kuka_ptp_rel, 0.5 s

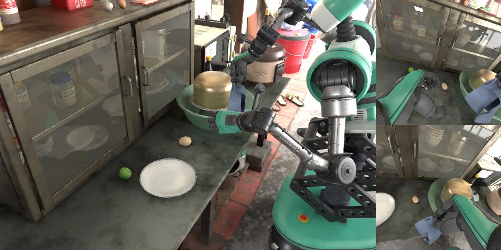R joints 136 -13 -93 83 88 -89 130, 446 225 318, -2 31 -95, 86 -47 -18, 1, tips 13 35 125, 21 51 126, 4 51 127, -12 47 122, -28 49 109. L joints -2 26 60 127 86 -85 26, 408 400 257, 30 -73 -62, -93 -35 -3, 54, tips 15 -12 124, 21 -81 125, 4 -81 125, -12 -82 122, -27 -83 109. Torso joints 110. Camera 68 1288 841, 41 -73 -54, -87 -49 0

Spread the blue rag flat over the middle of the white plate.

R: PTP_REL {A1 -7.19, A2 -4.11, A3 0.38, A4 -3.36, A5 -9.68, A6 -2.05, A7 2.77}
R: GRIP(0.0)
L: PTP_REL {A1 -1.07, A2 -10.41, A3 -2.14, A4 -1.66, A5 1.35, A6 4.72, A7 -1.91}
L: GRIP(54.1)
SET_torso({t1 1.2})
